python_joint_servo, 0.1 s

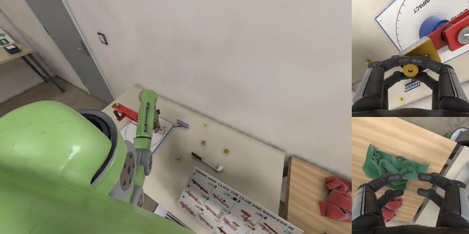R joints 72 -3 78 25 137 124 -44, 226 -644 195, 0 0 -100, -31 95 0, 28, tips 18 -22 130, 18 22 130, -18 22 130, -18 -22 130. L joints 30 -17 64 61 51 -136 -105, 426 397 158, 0 1 -100, 58 81 0, 0, tips 18 6 129, 18 -4 129, -18 -5 130, -18 6 129. Torso joints 820. Base. Camera 96 37 859, 52 31 -79, 51 -86 0
right.servo_j([1.257, -0.053, 1.364, 0.435, 2.385, 2.172, -0.765])
right.gripper.move(0.028)
right.move_thumb(0.018, -0.022, 0.130)
right.move_index(0.018, 0.022, 0.130)
right.move_middle(-0.018, 0.022, 0.130)
right.move_ring(-0.018, -0.022, 0.130)
left.servo_j([0.522, -0.304, 1.113, 1.057, 0.885, -2.373, -1.826])
left.gripper.move(0.000)
left.move_thumb(0.018, 0.006, 0.129)
left.move_index(0.018, -0.004, 0.129)
left.move_middle(-0.018, -0.005, 0.130)
left.move_ring(-0.018, 0.006, 0.129)
torso.move(0.820)
base.move(0.000, 0.000, 0.000)

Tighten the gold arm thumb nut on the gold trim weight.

right.move_index(0.018, 0.023, 0.131)
right.move_middle(-0.018, 0.022, 0.131)
right.move_ring(-0.018, -0.022, 0.131)
left.servo_j([0.522, -0.271, 1.041, 1.121, 0.918, -2.417, -2.265])
left.move_thumb(0.018, -0.001, 0.124)
left.move_index(0.018, 0.008, 0.121)
left.move_middle(-0.018, 0.007, 0.121)
left.move_ring(-0.018, -0.007, 0.121)
